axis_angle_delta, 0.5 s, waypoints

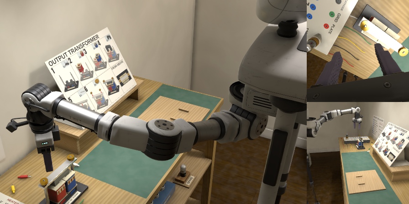R 735 386 240, 0 1 -100, 73 -69 -1, 60. Base. Camera 16 1046 1016, 40 -75 -52, -88 -47 0

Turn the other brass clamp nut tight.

done
